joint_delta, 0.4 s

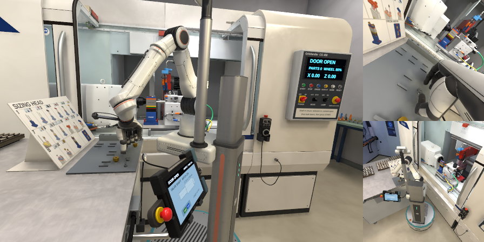R joints -78 19 122 -55 82 125, 257 332 942, 3 -3 -100, 62 -78 4, 17, tips 24 39 154, 24 94 156, 9 62 106, -14 57 94, -30 56 85. Torso joints 581. Base. Camera -393 911 1273, 49 -85 -20, -86 -51 4

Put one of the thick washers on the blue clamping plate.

R503515503504476519501t500500500i500500500m500500500r500500500l500500500 B500500500
